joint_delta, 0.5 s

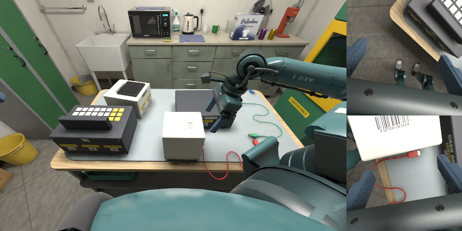R joints 107 95 -103 133 -83 78 -22, 320 -321 195, 15 24 -96, 86 -51 1, 92. L joints 123 49 -99 101 -77 92 50, 481 231 371, 27 -1 -96, -1 -100 1, 105. Torso joints 478. Base. Head -29 45. Camera 100 -40 539, 62 -35 -71, -49 -87 0

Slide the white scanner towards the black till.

R396480423482389357495500 B500500500 E501500
